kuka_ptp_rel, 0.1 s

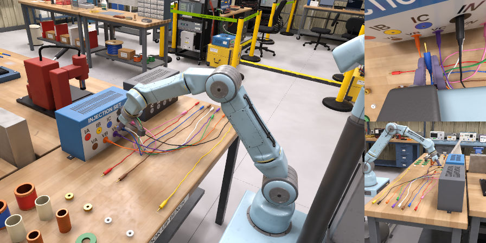R joints -11 32 -4 86 -11 36 -2, 704 80 999, 52 2 -86, 3 -100 0, 11. Torso joints 446. Camera 37 811 1596, 40 -77 -50, -87 -49 6

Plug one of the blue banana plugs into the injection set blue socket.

PTP_REL {A1 0.12, A2 1.11, A3 0.10, A4 -1.77, A5 -0.17, A6 0.81, A7 -0.26}
GRIP(0.0)
